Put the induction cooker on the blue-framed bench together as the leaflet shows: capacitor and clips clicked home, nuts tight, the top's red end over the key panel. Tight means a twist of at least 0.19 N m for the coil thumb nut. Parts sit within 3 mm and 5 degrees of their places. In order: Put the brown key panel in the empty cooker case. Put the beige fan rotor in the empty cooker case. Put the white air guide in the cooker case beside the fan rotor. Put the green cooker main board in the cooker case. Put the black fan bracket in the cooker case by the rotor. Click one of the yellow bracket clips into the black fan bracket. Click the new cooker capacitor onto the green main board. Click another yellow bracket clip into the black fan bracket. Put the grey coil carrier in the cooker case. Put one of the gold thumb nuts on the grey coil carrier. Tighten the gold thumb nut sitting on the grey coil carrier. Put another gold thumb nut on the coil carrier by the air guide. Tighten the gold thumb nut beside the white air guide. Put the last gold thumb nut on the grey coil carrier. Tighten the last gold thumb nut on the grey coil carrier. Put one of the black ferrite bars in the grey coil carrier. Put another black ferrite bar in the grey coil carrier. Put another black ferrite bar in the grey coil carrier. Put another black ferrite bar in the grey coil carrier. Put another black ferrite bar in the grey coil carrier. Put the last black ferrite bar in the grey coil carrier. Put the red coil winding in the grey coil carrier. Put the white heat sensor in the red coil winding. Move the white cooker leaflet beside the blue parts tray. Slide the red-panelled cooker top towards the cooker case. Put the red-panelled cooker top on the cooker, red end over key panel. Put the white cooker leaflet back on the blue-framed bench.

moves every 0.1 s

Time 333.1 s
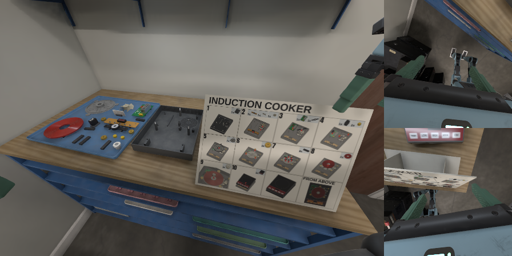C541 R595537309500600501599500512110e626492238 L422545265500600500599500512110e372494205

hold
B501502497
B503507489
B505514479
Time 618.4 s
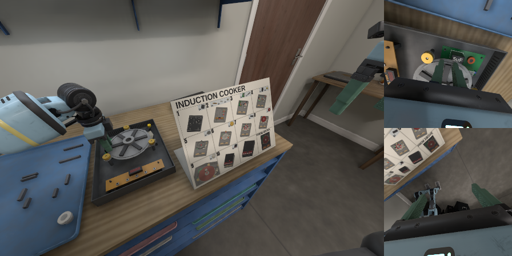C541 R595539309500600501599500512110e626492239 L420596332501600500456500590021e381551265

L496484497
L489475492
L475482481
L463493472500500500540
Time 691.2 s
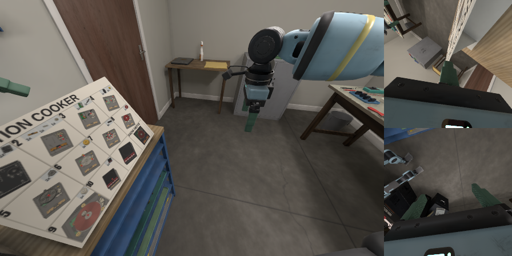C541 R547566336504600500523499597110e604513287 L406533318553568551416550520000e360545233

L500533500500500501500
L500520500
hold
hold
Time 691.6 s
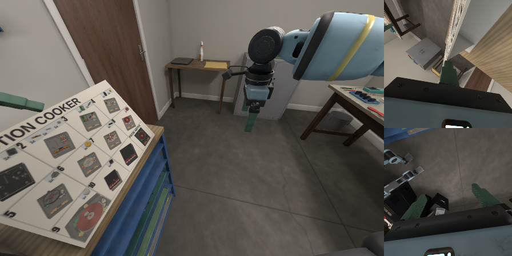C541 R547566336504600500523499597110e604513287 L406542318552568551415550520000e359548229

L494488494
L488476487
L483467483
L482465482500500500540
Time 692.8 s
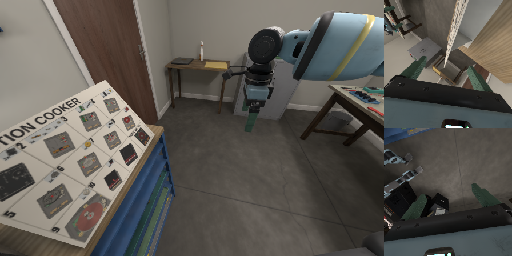C541 R547566336504600500523499597110e604513287 L396523308552568551415550520107e359542228

hold
hold
hold
hold
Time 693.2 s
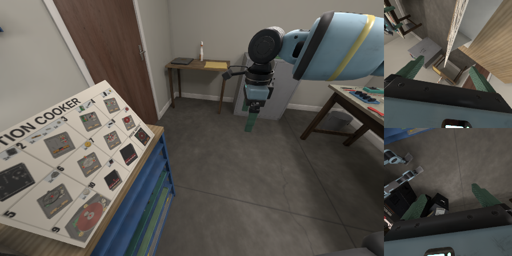C541 R547566336504600500523499597110e604513287 L396523308552568551415549520110e359542228

hold
hold
hold
hold
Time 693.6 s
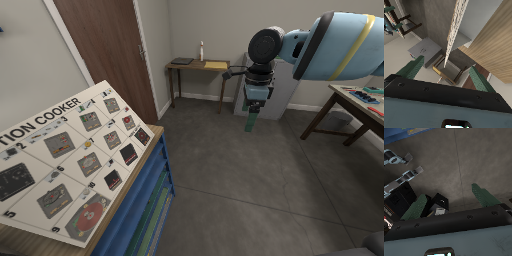C541 R547566336504600500523499597110e604513287 L396523308552568551415549520110e359542228

done
